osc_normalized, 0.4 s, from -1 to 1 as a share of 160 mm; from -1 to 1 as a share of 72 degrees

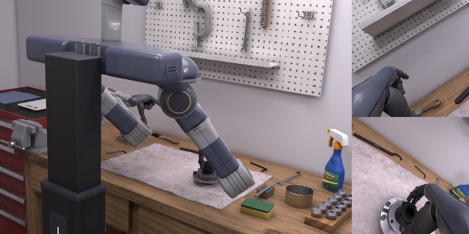R 433 -113 77, 0 2 -100, 99 -15 0, 52, tips 15 13 124, 24 80 125, 6 81 125, -9 40 66, -22 39 60. L 601 299 162, 58 -22 -78, -79 10 -61, 69, tips 15 10 123, 15 -104 124, 6 -43 75, -10 -41 67, -21 -39 59. Base. Camera -932 -956 677, 78 57 -26, 60 -80 4

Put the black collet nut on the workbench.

[0.003, 0.008, 0.001, -0.003, -0.001, 0.046, 0.36, 0.002, 0.059, -0.009, -0.006, -0.030, -0.003, 0.000, -0.033, -0.005, -0.003, 0.000, -0.006, 0.000, 0.000, 0.000, 0.002, 0.007, -0.003, 0.000, 0.000, 0.000, -0.43, 0.000, 0.000, 0.000, 0.000, 0.000, 0.000, 0.000, 0.000, 0.000, 0.000, 0.000, 0.000, 0.000, 0.000, 0.000, 0.000, 0.000, 0.000]
